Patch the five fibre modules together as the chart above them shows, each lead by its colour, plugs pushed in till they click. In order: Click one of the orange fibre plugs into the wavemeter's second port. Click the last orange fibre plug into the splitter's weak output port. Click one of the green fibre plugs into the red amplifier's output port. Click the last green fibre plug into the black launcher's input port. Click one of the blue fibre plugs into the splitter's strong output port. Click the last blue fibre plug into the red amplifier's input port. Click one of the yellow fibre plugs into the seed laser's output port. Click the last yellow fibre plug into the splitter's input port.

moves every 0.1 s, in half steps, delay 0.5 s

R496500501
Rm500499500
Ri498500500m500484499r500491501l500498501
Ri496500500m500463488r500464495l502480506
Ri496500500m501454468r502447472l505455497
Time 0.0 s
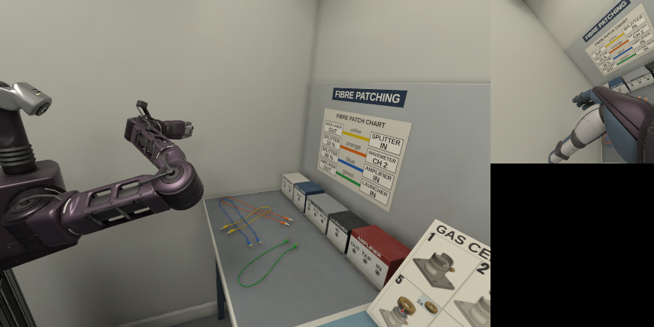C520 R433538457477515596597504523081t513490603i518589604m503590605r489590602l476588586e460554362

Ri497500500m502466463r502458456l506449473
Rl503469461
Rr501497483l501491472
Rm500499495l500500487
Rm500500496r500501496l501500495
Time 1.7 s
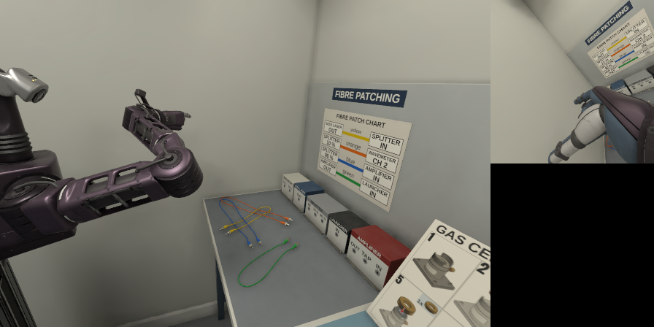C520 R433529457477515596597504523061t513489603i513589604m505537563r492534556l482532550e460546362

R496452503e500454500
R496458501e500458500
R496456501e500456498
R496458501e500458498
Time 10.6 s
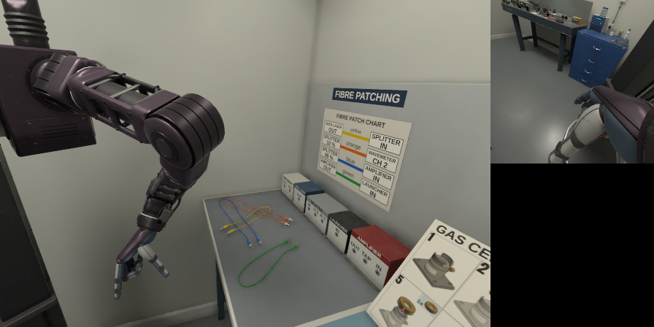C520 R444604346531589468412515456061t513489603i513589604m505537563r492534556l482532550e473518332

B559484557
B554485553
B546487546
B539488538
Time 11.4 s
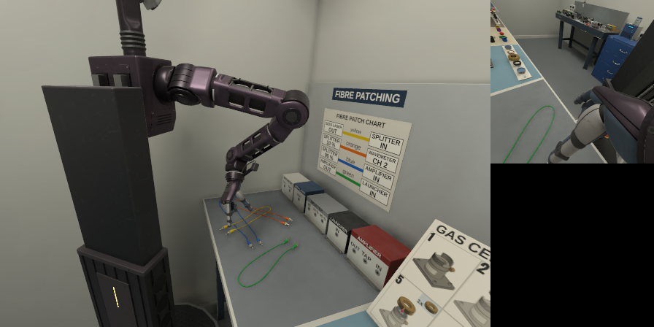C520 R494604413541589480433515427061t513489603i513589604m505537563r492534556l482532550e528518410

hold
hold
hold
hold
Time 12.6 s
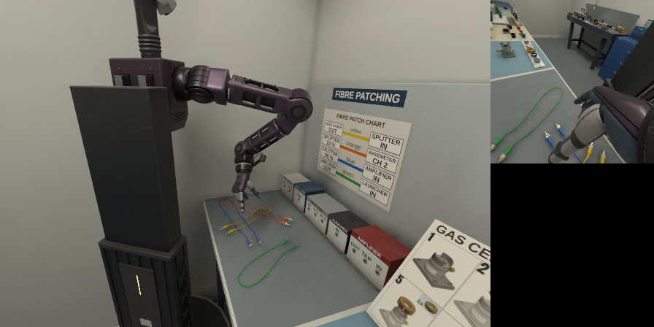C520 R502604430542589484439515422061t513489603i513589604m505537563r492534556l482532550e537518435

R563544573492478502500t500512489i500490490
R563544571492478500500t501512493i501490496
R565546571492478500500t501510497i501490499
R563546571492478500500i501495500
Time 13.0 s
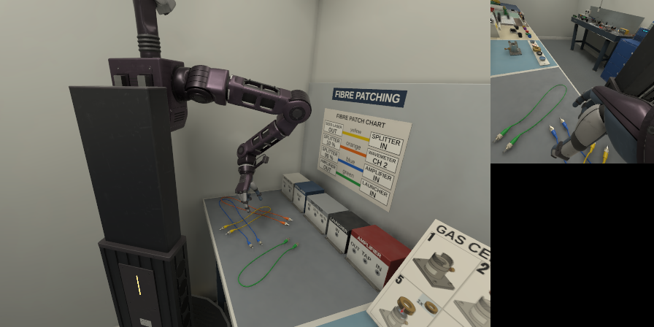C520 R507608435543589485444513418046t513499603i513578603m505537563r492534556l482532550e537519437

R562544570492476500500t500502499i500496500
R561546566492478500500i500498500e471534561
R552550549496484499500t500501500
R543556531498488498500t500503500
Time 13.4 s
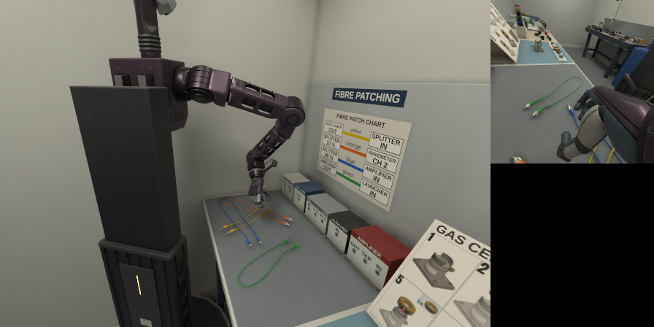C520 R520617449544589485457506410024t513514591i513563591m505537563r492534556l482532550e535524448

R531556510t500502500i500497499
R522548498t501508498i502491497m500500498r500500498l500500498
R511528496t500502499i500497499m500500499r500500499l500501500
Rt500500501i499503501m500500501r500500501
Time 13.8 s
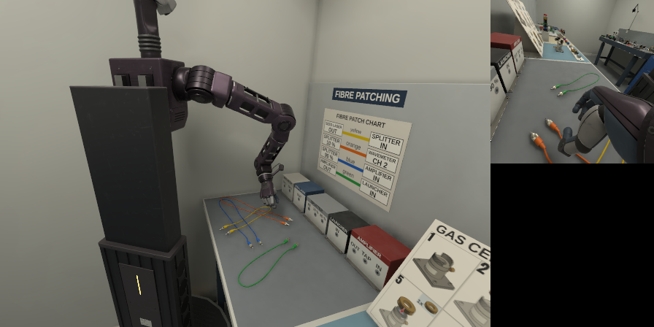C520 R534627463545588487471501404017t514518590i514558591m505537563r492534556l482532550e530532461

Rm500500501r500500501l500500501
hold
R498498498t500499500
R506504499500504500500t500502499i500498500
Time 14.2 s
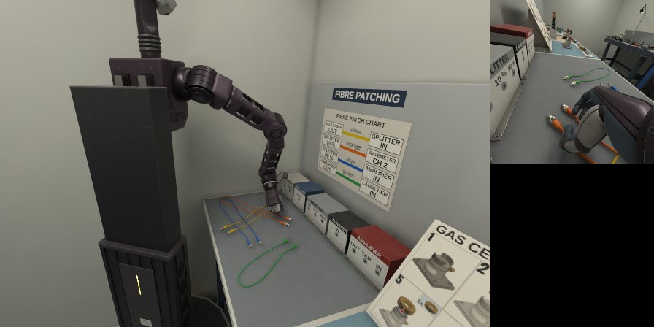C520 R540638466546588487474500403009t514523590i515553590m505536561r492534555l482532549e524541467

R520516498500512500500t501506498i501495498m500500499r500500498l500500498
R526522499500516500500t500503499i500498499m500501500r500500499l500500499
R520522498500512500500t500499501i500501501m500500501r500500501l501500500
R512522498t500497501m500500501r500500501l500500501
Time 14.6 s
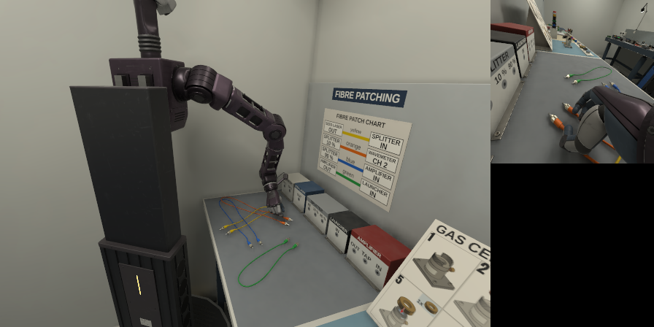C520 R540638466546588488474500403013t514522591i514557591m505536562r492534556l482533550e523542467

R506520497l500500501
R502516498
hold
hold
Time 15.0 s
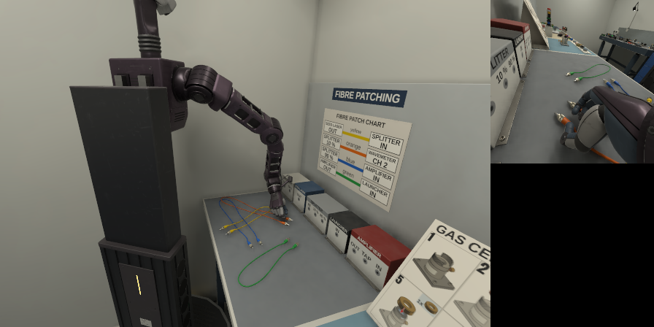C520 R544642465545588484467500406008t514525590i515555590m505537562r492534554l482533549e521545467

hold
Rt500505500i500495500
hold
Ri500495500
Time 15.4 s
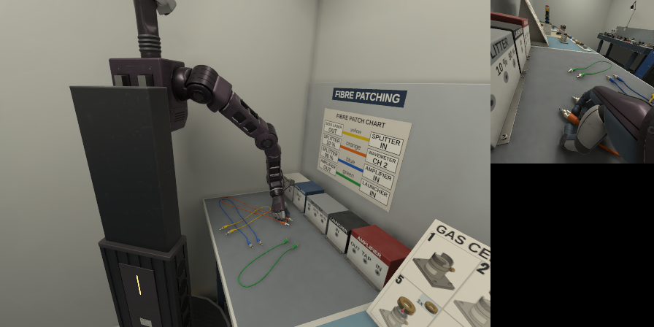C520 R546645465545588483466500406011t515522590i515556591m505536563r492534555l482533550e516551468

Ri500495500
hold
Rt499497500i500495500
Rt499500499i500499499
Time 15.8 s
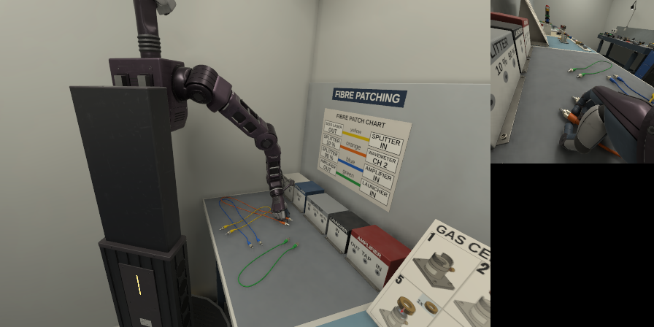C520 R546645465545588484466500406008t515524590i515554591m505536563r492534555l482533550e516551468

R498500500t500504498i501497498m500500498r500500498l500500498
Rt501508497i501495497m500500497l501500498
Rr500500497
Rt501505499i501495498m500500497l501501498
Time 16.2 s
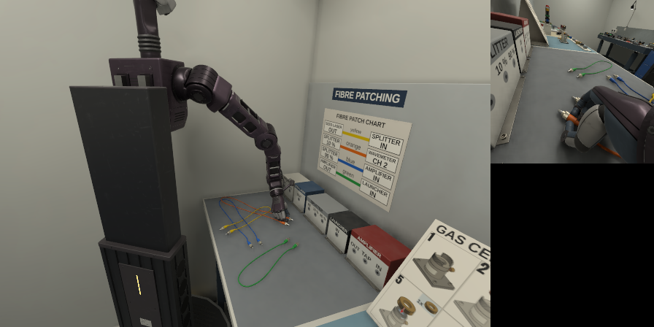C520 R546645465545588484466500406003t515527590i515549592m505536562r492534555l482533550e516551468

Rt500502500i500497500r500500498
Rm500500497r500500498l500500498
Ri500497499r500500498l500500498
Rt501504499m500500497r500500498
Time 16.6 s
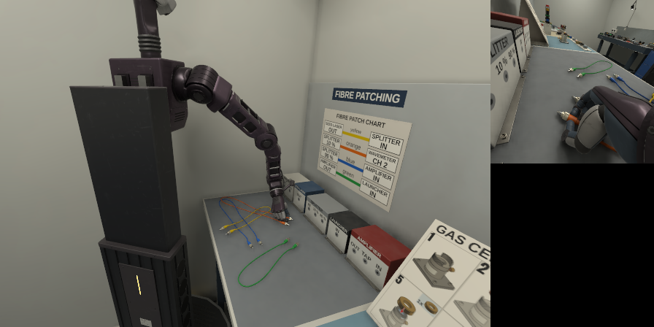C520 R546646465545588484466500406001t515528589i516548591m505537560r492534554l482533549e516551468

R498496500t501505498i501495497r500500498l500500498
R498474500t501506497m500500498r500501498l500501498
R498450502t501505498m500501498
R495438515504494497500t501504499i501496498
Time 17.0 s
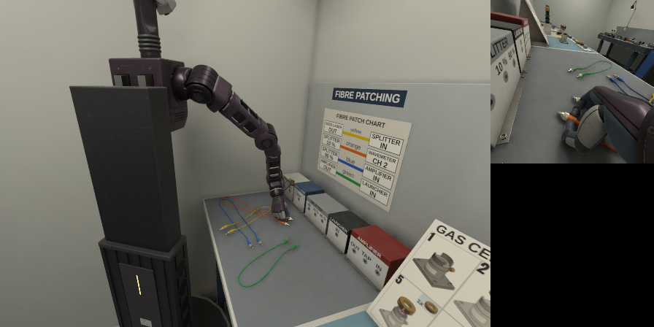C520 R546645465545588484466500406002t515528590i515547591m505537557r492534551l482533546e516551468

R488442533510484498500r499501499l500501499e540438498
R482454554514476497500t500506498i501495497
R479468569516470497500t500505498
R478480576518466497500t500503499i500497499r500501499
R478486577520466496500m500500501r500501500l500500501
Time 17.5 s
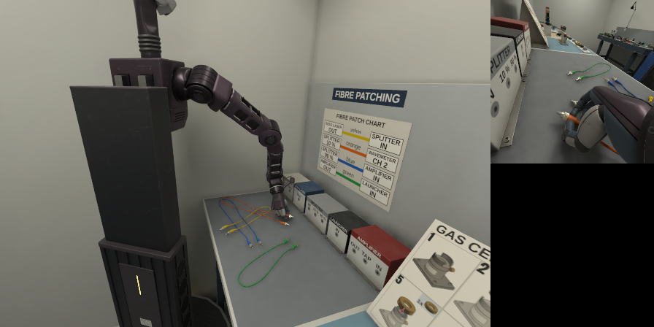C520 R546641465545588484466500406002t515528590i515547591m505537554r492534548l482534544e521546467

R478494576518466499500r500500501
R476502578518466501500
R476512578519464503500
R482514577519466503500
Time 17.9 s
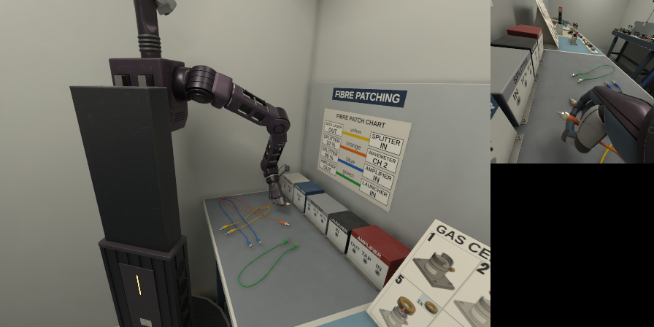C520 R543631476548588499481509402002t515528590i516547591m505538553r491535548l482535543e527535468

R503518567516472501500m500500501l501499500
R523518555512480500500t501504498i501496497m500499500
R541516535508488500500t501505498i501495497m500500499r500501499l500500499
R546512518t501506497i501494496
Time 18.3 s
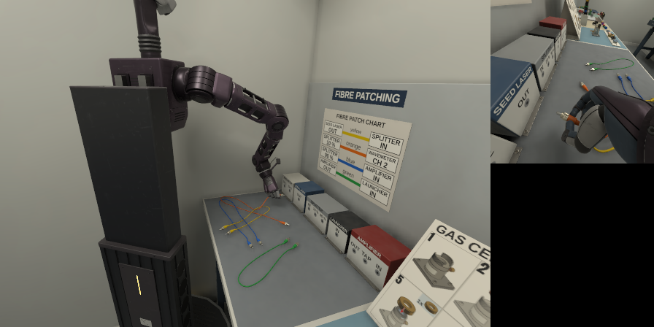C520 R539630493546586522505522403002t515528590i515548592m505538554r491535548l481535544e525534472

R532506506t501507497
Rt501506497i501495497r500500499
Rt501503499i500497499
Rt501502499i500498499
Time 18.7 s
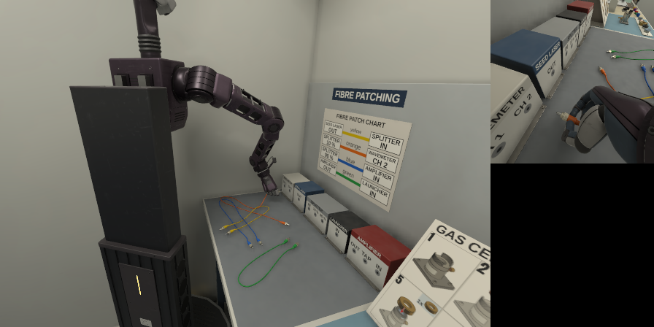C520 R539633508539583540524533409002t515528590i515547592m505537554r491535548l482534544e522536476

Rm500500501r500500501l501500501
hold
Rt501504499i501496498
R499500496
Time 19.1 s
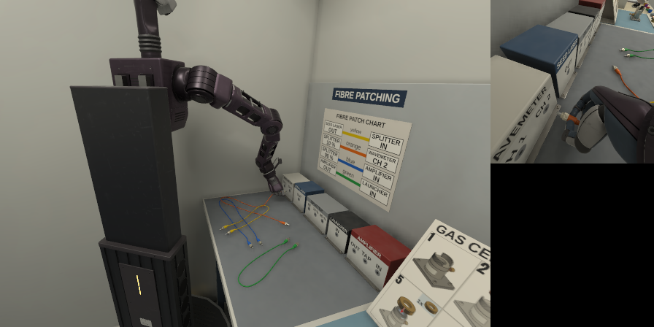C520 R546635510538582543526535410002t515528590i516547591m505538553r491536547l481535543e521538476

hold
R497498496
hold
hold
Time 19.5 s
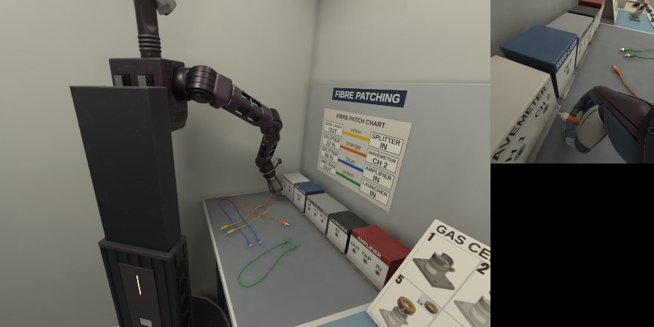C520 R545635510538582543526535410002t515528590i515548591m505537554r491536548l482535543e521538476

hold
R507498505498492500500
R516496507498486500500
R518496507500488500500
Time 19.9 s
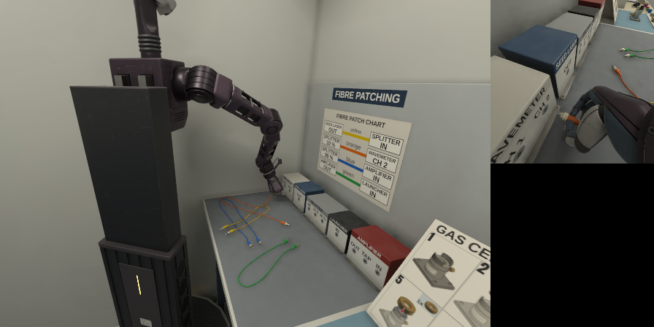C520 R546635510538582542526535410002t515528590i516548591m505538554r491536548l482535544e521538476

R513498506500494500500
R511498504
R509498504
hold
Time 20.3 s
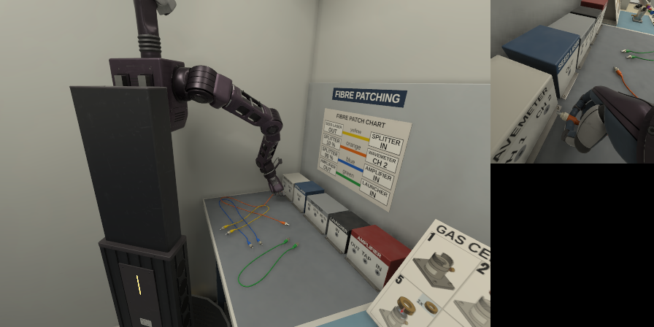C520 R547635510536583543529534411002t515528590i516548591m505538554r491536548l482535544e521538476

hold
hold
hold
R504500499t502507497i501493497m500500501r500499501l500499501
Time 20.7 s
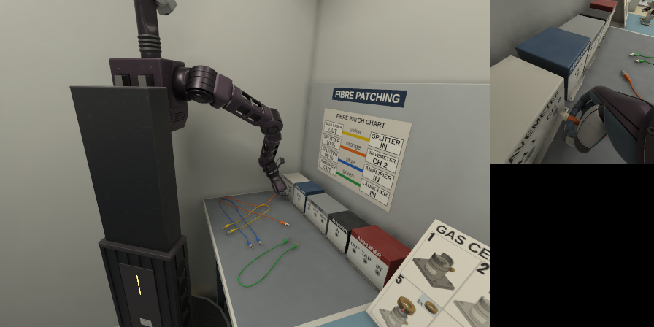C520 R550635512534583544533534412002t515528590i516548591m505538554r491536548l482535544e521538476

R506500501t502512494i502489493
R507498505t503517491i503485490m500500499r500500499l500500499
R509496506t503519489i504483488l500501499
Rt504521486i505480485
R507498503t504523484i505478483
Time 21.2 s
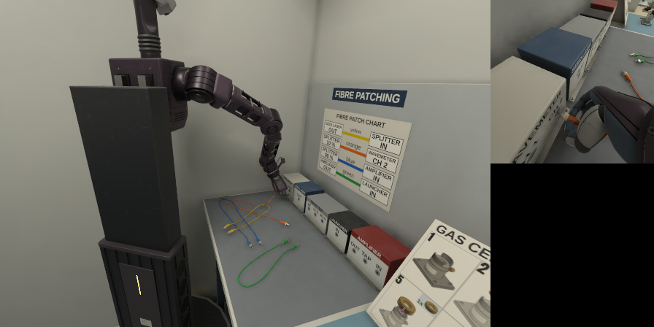C520 R550635512534583544533534412002t515528590i516548591m505538554r491536548l482535544e521538476

Rt504525481i506476479
Rt505526480i507476478m500500499
Rt505527479i507474477r500501499l500500499
R507498505500502502500
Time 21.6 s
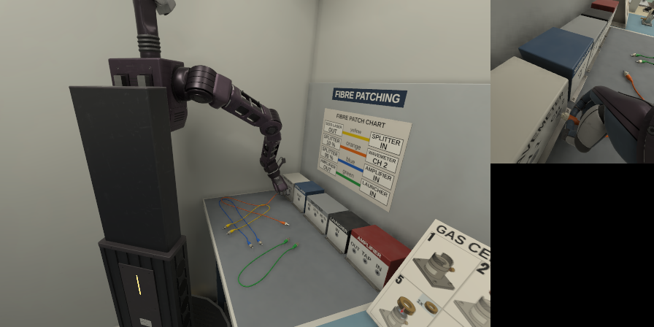C520 R551635512534583544533534412000t515529590i515547591m505538554r492536548l482535543e521538476

R511496506499506506500
R516496507497508507500
R518496507
R515498505
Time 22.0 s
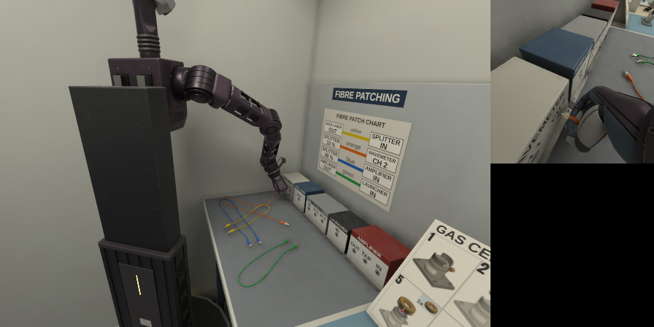C520 R551635512534583544533534412000t515530590i515548592m505537553r492536548l482535543e520538476

hold
hold
R511498504
R504498501e503492504
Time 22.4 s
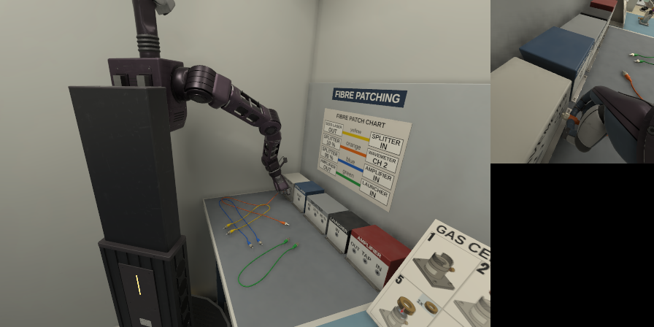C520 R552635513533584543528534410000t515531590i515548592m505537553r492537547l481535542e520539476

R500498500
R496498499
hold
hold
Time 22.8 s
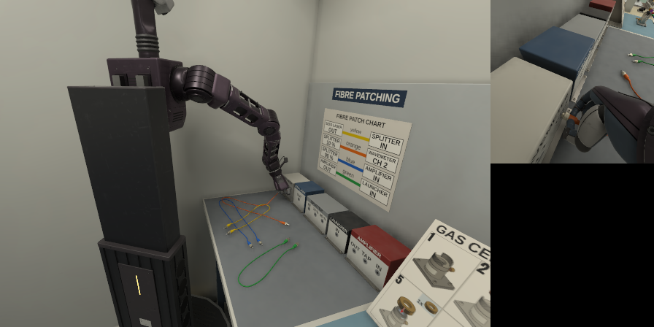C520 R552635513533585542528534410000t515531590i515548592m505537553r492537547l481535542e520539477

Rt503520486i505479485
Rt501507496i502492496
Rt500499500i500501500
Rt500497500i499503500
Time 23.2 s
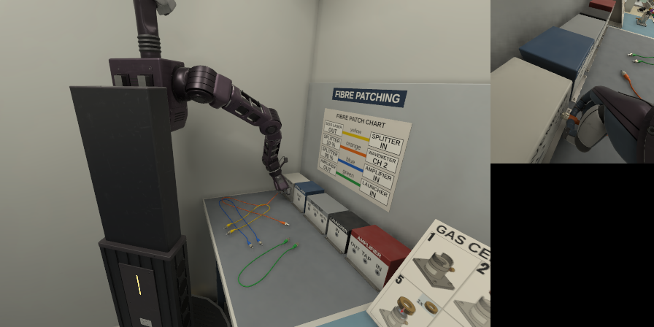C520 R552635513533585542528534410000t515531590i515548592m505537553r492537547l481535542e520538477

R500500500t500495500i499505500
Rt500491500i499509499m500499504r500498502l500499503
Rt499493500i499507499m500498506r500499503
Rt499497500i499503499m500499507r500498505l501499505
R491490496t500499500i500501500m500500505r500499503l501499502
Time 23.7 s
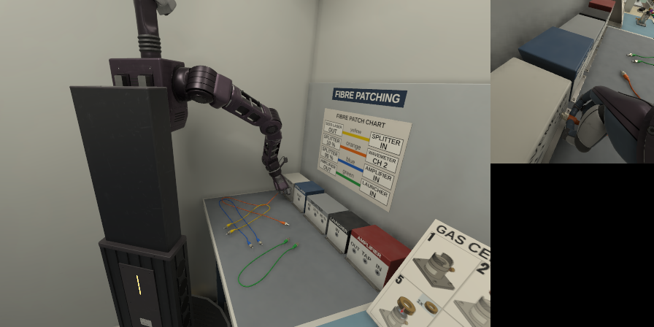C520 R552635513533585542528534410002t515529591i516549593m505537553r492537547l481535542e520538477

R479478486m500501504r500498503l500500501
R467468478r500499503l500500501
R461468475l500500502
R445470470498502500500
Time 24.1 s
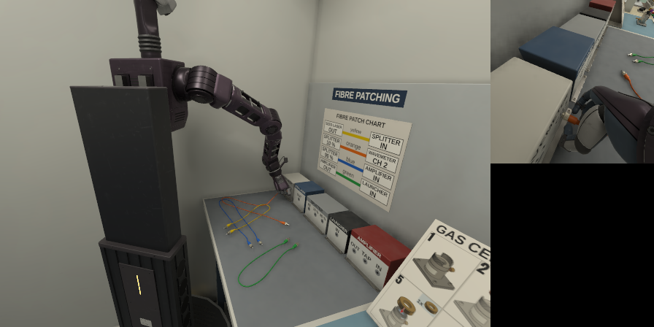C520 R552635513533585542528534410013t514521591i514557592m505536557r492535549l481534545e520538477

R425474459496504499500r500500501
R426478443493512497500r500501501l500500501
R449484426487522496500l501500501
R471488414483530495500
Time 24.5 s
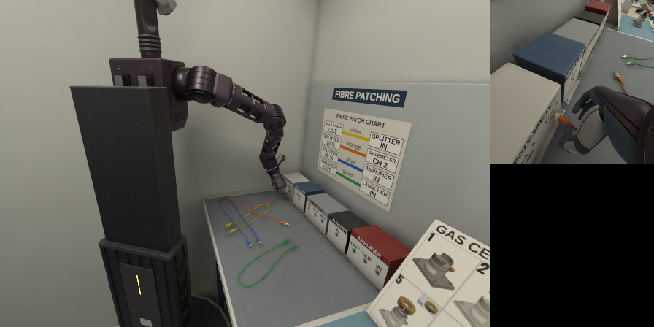C520 R548630510533584542528534410014t515521591i514558592m505537562r492533554l482533547e524534475

R485492413481532496500e507498484
R491496410479534496500e506500487
R491502412479534496500
R489508412479534498500
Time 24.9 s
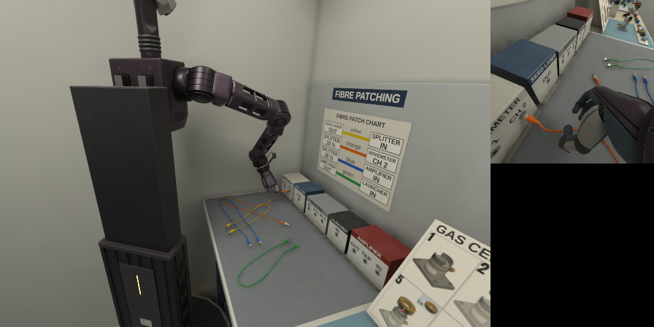C520 R535625500536585537523530408014t515521591i514558592m505537562r492534555l482533549e527529471

R489514412480534500500
R495524420480530500500
R501538433484526499500
R509548453490518500500
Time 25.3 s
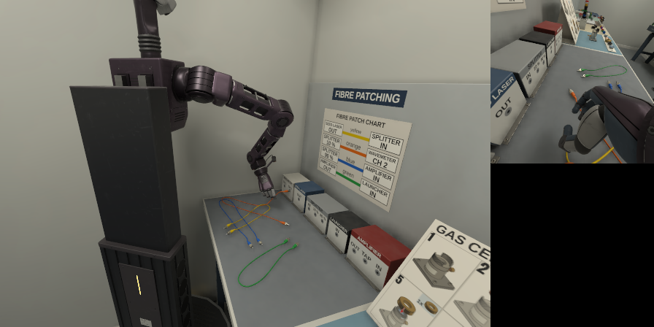C520 R532624483544588519505519402014t515521591i514558592m505537562r492534555l482533550e529529468

R515552475
R513540491
R506520499
R500504500
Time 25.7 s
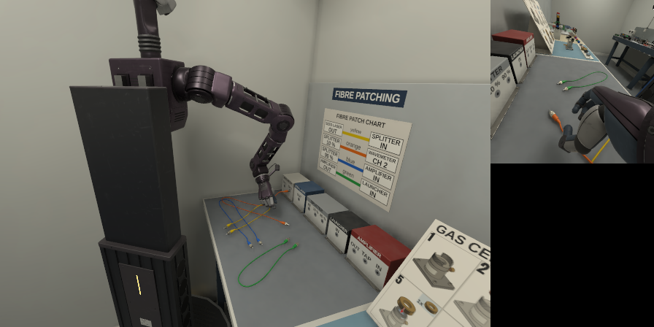C520 R531628463547588493479503402014t515521591i514558592m505537562r492534555l482533550e529532463

hold
hold
hold
hold
